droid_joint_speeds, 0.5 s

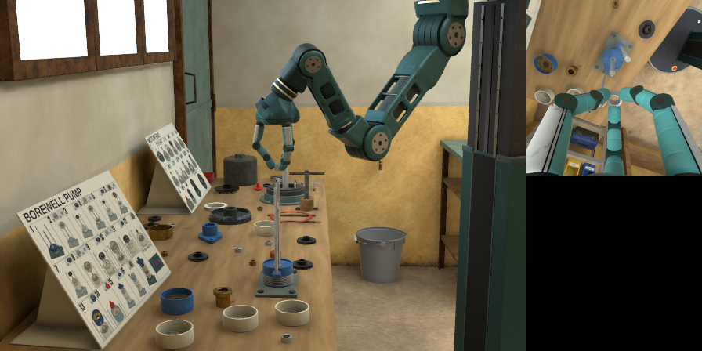R joints -20 38 108 -24 -110 -159, 535 118 296, 0 0 -100, -96 30 0, 16, tips 0 -15 152, 14 8 152, -15 9 152. Torso joints 725. Base. Camera 899 1536 565, -22 -95 -20, -97 23 -2

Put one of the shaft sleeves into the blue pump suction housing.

[0.01, -0.18, -0.12, 0.03, 0.28, 0.13, 0.99, 0.000, 0.000, 0.000, 0.000, 0.000, 0.000, 0.000, 0.000, 0.000, 0.000, 0.000, 0.000, 0.000]
